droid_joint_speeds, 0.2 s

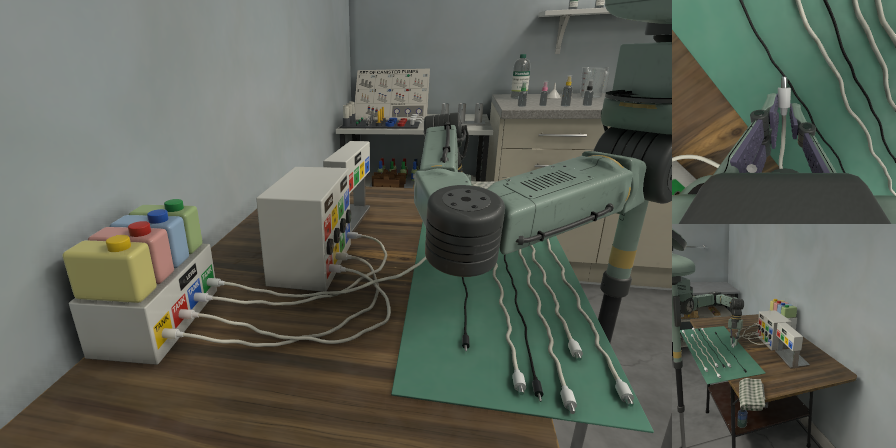R joints -26 84 83 136 -98 -89 32, 434 -250 817, -17 -13 -98, -61 79 1, 14. Torso joints 614. Base. Camera 775 649 1229, -8 -92 -37, -99 11 -4

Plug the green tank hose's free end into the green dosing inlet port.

[-0.09, 0.01, -0.04, -0.07, 0.06, 0.04, -0.55, 1.00, 0.000, 0.000, 0.000, 0.00]
